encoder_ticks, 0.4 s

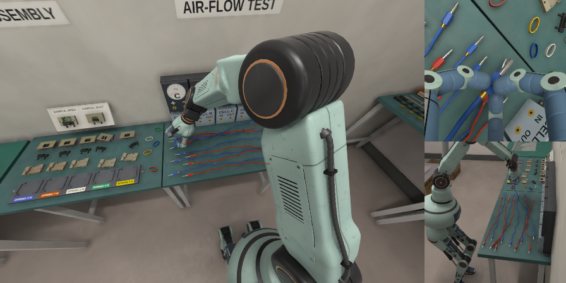R joints -21 25 100 37 40 -24, 464 295 158, 4 48 -88, 95 25 18, 8, tips 0 -14 133, 6 3 130, -12 8 133. Torso joints 254. Base. Head -10 54. Camera 45 197 693, 58 -10 -81, -17 -98 0
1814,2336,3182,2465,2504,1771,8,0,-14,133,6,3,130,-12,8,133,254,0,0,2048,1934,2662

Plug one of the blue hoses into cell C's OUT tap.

1850,2225,3333,2427,2383,1894,0,0,-5,126,6,3,132,-2,-2,124,254,0,0,2048,1933,2661
